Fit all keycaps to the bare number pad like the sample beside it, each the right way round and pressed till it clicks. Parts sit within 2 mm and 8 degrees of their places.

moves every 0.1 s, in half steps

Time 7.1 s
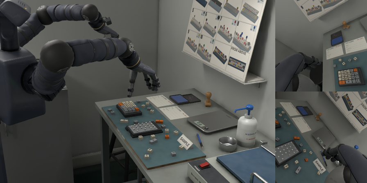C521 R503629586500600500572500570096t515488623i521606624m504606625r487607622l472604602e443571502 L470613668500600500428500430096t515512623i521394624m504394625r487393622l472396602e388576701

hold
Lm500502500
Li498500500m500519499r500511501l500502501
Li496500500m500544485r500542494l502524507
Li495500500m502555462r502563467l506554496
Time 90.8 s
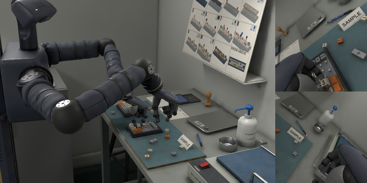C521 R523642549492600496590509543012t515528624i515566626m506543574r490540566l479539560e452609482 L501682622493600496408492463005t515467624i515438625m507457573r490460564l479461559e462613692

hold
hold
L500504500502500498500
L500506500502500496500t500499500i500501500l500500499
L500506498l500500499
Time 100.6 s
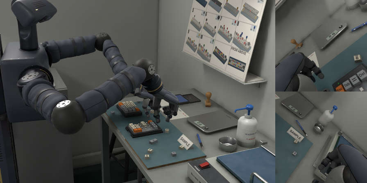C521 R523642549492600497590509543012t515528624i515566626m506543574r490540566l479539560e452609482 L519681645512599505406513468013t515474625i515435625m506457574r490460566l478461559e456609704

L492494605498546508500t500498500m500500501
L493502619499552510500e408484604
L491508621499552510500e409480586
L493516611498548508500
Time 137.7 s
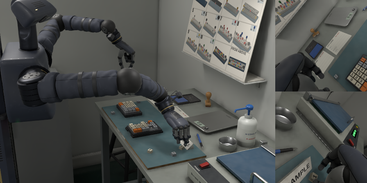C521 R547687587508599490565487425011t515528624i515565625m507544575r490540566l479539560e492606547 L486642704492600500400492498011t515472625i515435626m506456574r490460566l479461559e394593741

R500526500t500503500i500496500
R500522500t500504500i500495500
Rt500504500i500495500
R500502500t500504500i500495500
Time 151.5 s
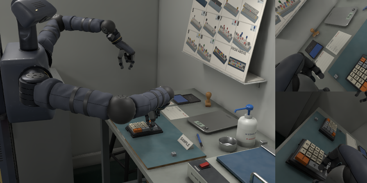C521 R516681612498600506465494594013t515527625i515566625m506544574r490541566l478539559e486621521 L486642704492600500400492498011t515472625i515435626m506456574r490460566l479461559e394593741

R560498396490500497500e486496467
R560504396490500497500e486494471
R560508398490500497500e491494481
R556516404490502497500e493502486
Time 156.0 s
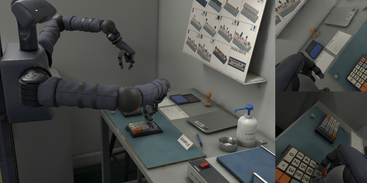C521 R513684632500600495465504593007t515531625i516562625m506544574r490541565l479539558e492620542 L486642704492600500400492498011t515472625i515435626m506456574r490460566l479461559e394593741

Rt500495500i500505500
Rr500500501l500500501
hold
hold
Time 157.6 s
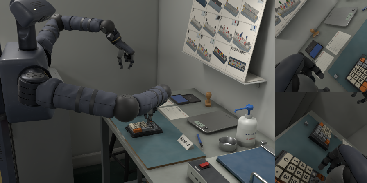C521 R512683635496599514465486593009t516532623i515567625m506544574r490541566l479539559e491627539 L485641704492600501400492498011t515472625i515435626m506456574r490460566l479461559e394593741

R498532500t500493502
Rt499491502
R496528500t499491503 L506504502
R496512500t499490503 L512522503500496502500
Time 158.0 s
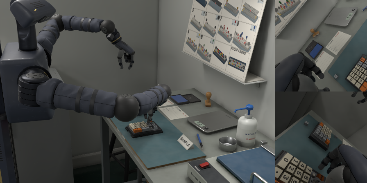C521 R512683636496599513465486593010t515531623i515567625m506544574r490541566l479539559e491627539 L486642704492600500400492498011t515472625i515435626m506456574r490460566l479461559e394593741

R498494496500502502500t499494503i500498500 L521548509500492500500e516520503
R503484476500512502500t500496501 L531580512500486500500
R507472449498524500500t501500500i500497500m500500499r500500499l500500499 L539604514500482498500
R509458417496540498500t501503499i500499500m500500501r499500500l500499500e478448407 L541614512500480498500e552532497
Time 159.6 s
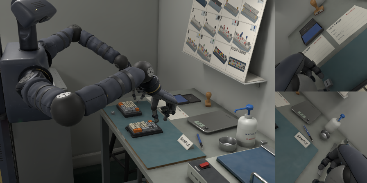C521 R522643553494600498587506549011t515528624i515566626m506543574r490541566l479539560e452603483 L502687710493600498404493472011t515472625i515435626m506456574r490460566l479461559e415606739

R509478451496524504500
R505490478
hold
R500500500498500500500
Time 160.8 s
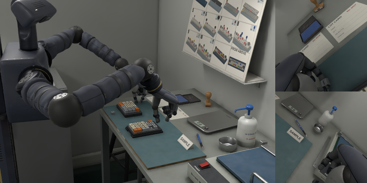C521 R523642549493600496590508543011t515528624i515566626m506543574r490541566l479539560e450604482 L503690710493600498405493469005t515467625i515439626m506456574r490460566l479461559e417608738

Lr500500499
Ll500500499
Lm500500499
hold
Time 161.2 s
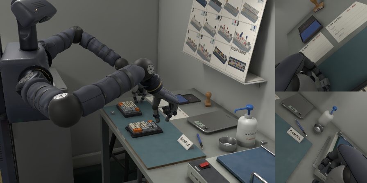C521 R523642549493600496590508543011t515528624i515566626m506543574r490541566l479539560e450604482 L503691710493600498405493469005t515467625i515439625m506456573r490460565l479461558e417608738

L500498496
L505482476500510500500
L509464449500526500500
L515452413500544500500
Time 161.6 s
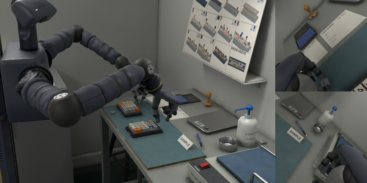C521 R523642549493600496590508543011t515528624i515566626m506543574r490541566l479539560e450604482 L503687705493600499403493477005t515467625i515439625m506456573r490460565l479461558e418606737

L519452383500556500500e539470478
L522468370498564500500e556474466
L522488368498564500500e564484460
R500500500 L522500368498564500500e571496452
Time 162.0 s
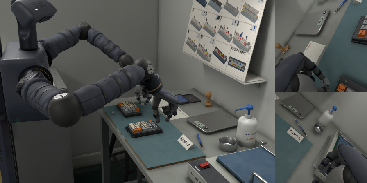C521 R523642549493600496590508543011t515528624i515566626m506543574r490541566l479539560e450603482 L508680679493600502403493521005t515467625i515439625m506456573r490460565l479461558e429602731

L522500368498564500500e573500445
L522500370500564500500
L520500369500566500500
L520500369498566500500
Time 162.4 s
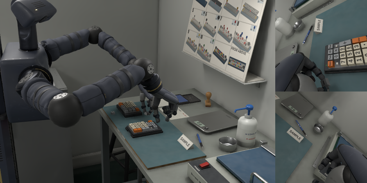C521 R523641549493600496590508543011t515528624i515566626m506543574r490541566l479539560e450603482 L513680647494600505428492569005t515467625i515439625m506456573r490460565l479461558e445604718

L520500373498564500500
L517500389500556500500e557534422
L514502409500544500500
L509508443500528500500
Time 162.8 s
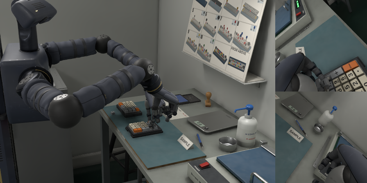C521 R523642548493600496590508543011t515528624i515566626m506543574r490541566l479539560e450604482 L516681624495600507458492590005t515467625i515439625m506456573r490460565l479461558e457611702

L504514474498514500500
L502510494498506498500
hold
hold
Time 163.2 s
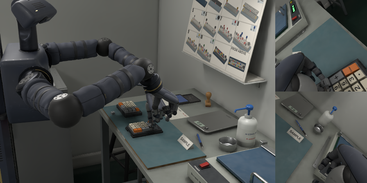C521 R523641549493600496590508543011t515528624i515566626m506543574r490541566l479539560e450604482 L517682623496600506462493592005t515467625i515439625m506456573r490460565l479461558e459615699

hold
L500504500500498502500
L500508500i500501500
L500508500t500499500
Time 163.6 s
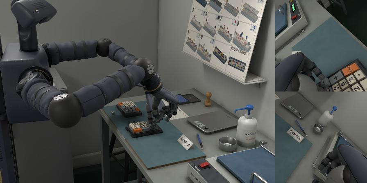C521 R523642549493600496590508543011t515528624i515566626m506543574r490541566l479539560e450604482 L517683623495600506461492592005t515467625i515439626m506456573r490460565l479461558e459615698

Lt500501500i500499500
Lt500502500i500498500
Lt500504500i500496500
Lt500505500i499495500
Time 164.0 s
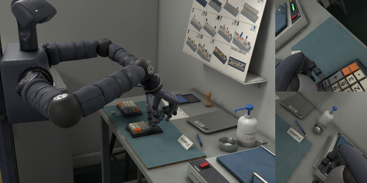C521 R523642549493600496590508543011t515528624i515566626m506543574r490541566l479539560e450604482 L517684623495600507461492592009t515470625i516436626m506456573r490460565l479461558e459615698

Lm500500501r500500501l500500501
hold
Li500499500
hold
L502492498494498496500
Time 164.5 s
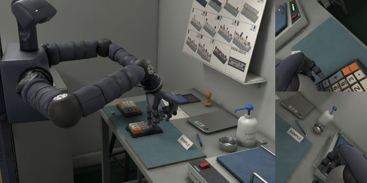C521 R523642549493600496590508543011t515528624i515566626m506543574r490541566l479539560e450604482 L517684623495600507461492592013t515473625i515434626m506456574r490460566l478461559e459615698

L504484496485498491500
L505486490475500488500
L507494484473500486500
L505504488481500489500
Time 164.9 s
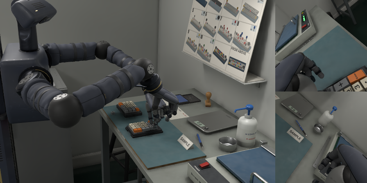C521 R523641549493600496590508543011t515528624i515566626m506543574r490541566l479539560e450604482 L518681620504600492461509591013t515473625i515434626m506456574r490460566l478461559e456620703

L504508494492500495500
L500514498496500498500
L498520502e498510500
L498530506e500510498
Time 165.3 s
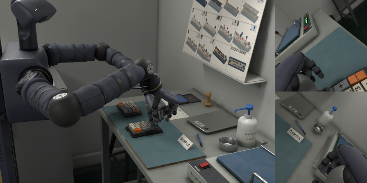C521 R523641549493600496590508543011t515528624i515566626m506543574r490541566l479539560e450603482 L519683619507599487461515591011t515470624i515434626m506456574r490460566l478461559e455622704

L498538506
L498538504t500505501
L498536502
Lt500509502
hold
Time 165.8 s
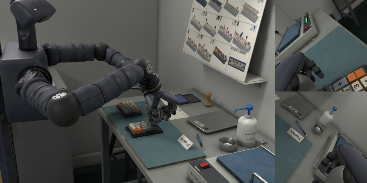C521 R522641549493600496590508543011t515528624i515566626m506543574r490541566l479539560e450603482 L519683620507599487461515591008t516468623i515434626m506456574r490460566l478461559e455622704

L498532500t499511503
L498514500t499512503
L496496504t499507503i500501500
L485486517502500502500t500505501i500502499
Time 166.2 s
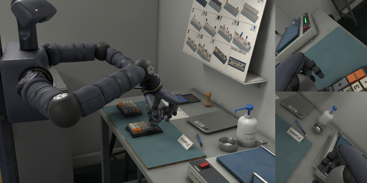C521 R523642548493600496590508543011t515528624i515566626m506543574r490541566l479539560e450604482 L518682620506599488461513591013t515473625i515434625m506456574r490460566l478461559e455622705

L468482536t500501501i500501500
L444486560504498502500t500498500e462466558
Re500498500 L427496579508496503500e444464572
L419498585510496505500e434472574
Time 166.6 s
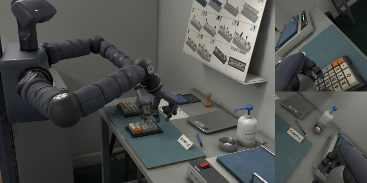C521 R523641549493600496590508543011t515528624i515566626m506543574r490541566l479539560e450604482 L506680634504600492459509591012t515472625i515435626m506456574r490460566l478461559e447616716

L417500587510496505500e426476573
L417502589508496505500e422480567
L419500587508496505500
L419502587510498505500
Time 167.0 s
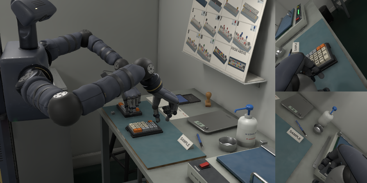C521 R523641549493600496590508543011t515528624i515566626m506543574r490541566l479539560e450603481 L488680653502600499456502590012t515472625i515435626m506456574r490460566l478461559e430612731

L417508587510498505500
L423516583508496505500
L432526574508496505500
L449528553506498506500
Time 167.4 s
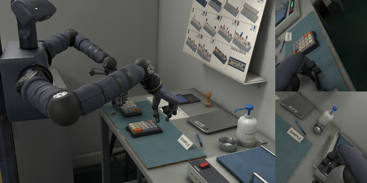C521 R523641549493600496590508543011t515528624i515566626m506543574r490541566l479539560e450603481 L472684670498600505453495588012t515472625i515435626m506456574r490460566l478461559e410613741

L470524532504500504500
L487514515
hold
hold
hold
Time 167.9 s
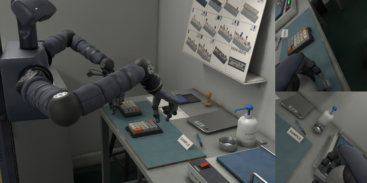C521 R523641549493600496590508543011t515528624i515566626m506543574r490541566l479539560e450603481 L470687672497600506454493588012t515472625i515435626m506456574r490460566l478461559e405614742

L502514502500490500500
L502526502500480500500t500494500i500504500
L500522500i500505500
L500508500500494500500t500494500i500506500
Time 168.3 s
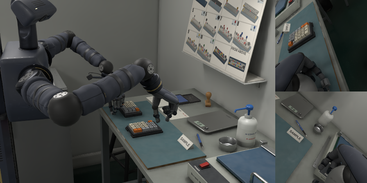C521 R523641549493600496590508543011t515528624i515566626m506543574r490541566l479539560e450603481 L470690673497600506446493584006t515468625i516438626m506456574r490460566l478461559e405615742

L502502500t500494500i500506500
Lt500497499i500502499
Lm500500499r500500499
Ll501500499
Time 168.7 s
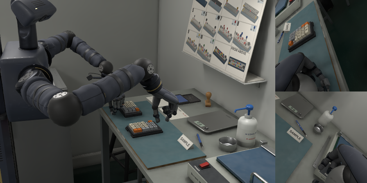C521 R523641549493600496590508543011t515528624i515566626m506543574r490541566l479539560e450603481 L470691673497600506445493584005t515467625i515439626m506456574r490460566l478461559e406615742

hold
hold
L508482494500486500500
L515464487500468500500
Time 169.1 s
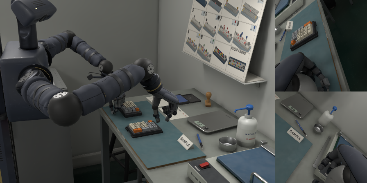C521 R523641549493600496590508543011t515528624i515566626m506543574r490541566l479539560e450603481 L471688672496600505440493579005t515467625i515439625m506456573r490460565l479461558e406615742

L525454478500450500500e514500497
Re500500500 L530456472502436500500e526518492
L536468468500426500500
L540486467498420500500
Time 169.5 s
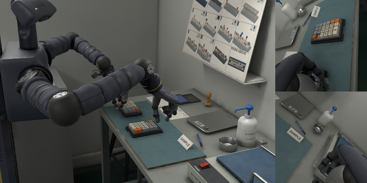C521 R523641549493600496590508543011t515528624i515566626m506543574r490541566l479539560e450603481 L478680666494600503410493543005t515467625i515439625m506456573r490460565l479461558e411617741

L540496465498416500500
L542500465500414500500
L542500463500416500500
L540500465500416500500e602512428
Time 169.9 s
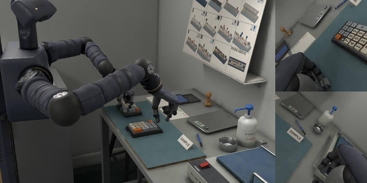C521 R523641549493600496590508543011t515528624i515566626m506543574r490541566l479539560e450603481 L487680658493600498402493483005t515467625i515439625m506456573r490460565l479461558e430621731

L538500466500416500500e597504420
L540500465500416500500e591504412
L540500463500416500500e581512409
L538500466500416500500e571498409
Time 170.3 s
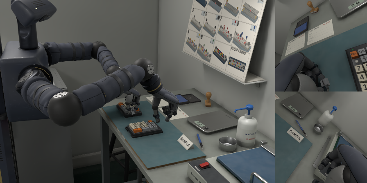C521 R523642549493600496590508543011t515528624i515566626m506543574r490541566l479539560e450603481 L495680650495600494430492429005t515467625i515439625m506456573r490460565l479461558e449623713

L538500466500418500500e564470406
L538500466500418500500e558446402
L538498466500416500500e548458403
L540498465500416498500e538480407
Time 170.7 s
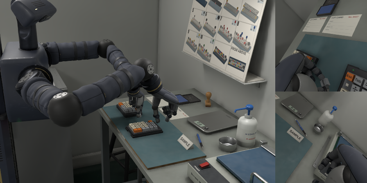C521 R523642549493600496590508543011t515528624i515566626m506543574r490541566l479539560e450603481 L504680643500600492485492401005t515467625i515439625m506456573r490460565l479461558e461615693

L538498468500420498500
L534500470500426498500
L525508476500444500500
L517514485500464500500
